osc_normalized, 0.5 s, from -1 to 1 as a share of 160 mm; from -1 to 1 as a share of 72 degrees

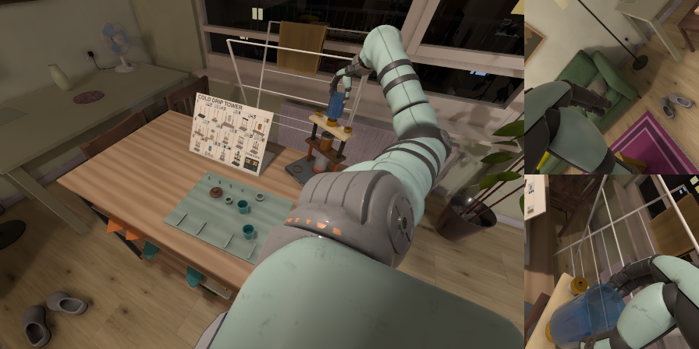R 112 -799 366, -2 1 -100, 71 -71 -2, 48, tips 13 8 104, 20 69 105, 5 68 105. L 460 317 527, 0 0 -100, -100 0 0, 81, tips 13 10 103, 18 -89 104, 3 -90 105. Base. Head -63 46. Camera 29 -74 698, 31 -62 -72, -89 -46 0

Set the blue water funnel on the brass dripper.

[-0.002, -0.003, -0.028, 0.000, 0.000, 0.000, 0.16, 0.000, 0.000, 0.000, 0.000, 0.000, 0.000, 0.000, 0.000, 0.000, 0.000, 0.000, 0.000, 0.000, 0.000, 0.000, -1.00, 0.000, 0.000, 0.000, 0.000, 0.000, 0.000, 0.000, 0.000, 0.000, 0.000, 0.000, 0.000, 0.000, 0.000]
